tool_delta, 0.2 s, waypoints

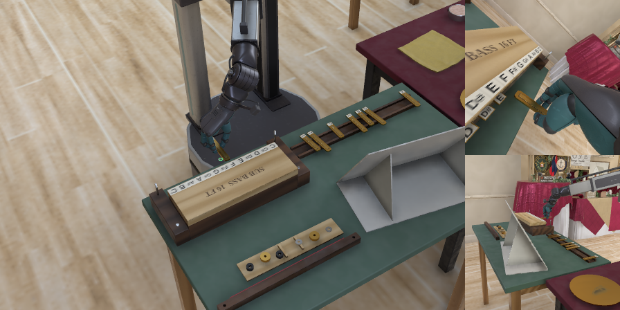R -128 1255 1282, 0 100 1, -87 1 -49, 14, tips 15 33 122, 24 62 123, 7 62 123, -8 29 64, -17 31 57. Base. Camera 1334, -5 71 70, 100 7 0

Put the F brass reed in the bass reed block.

R509500504500500500487t501509497i499496499m499494498r500500499l501500501 B500500500
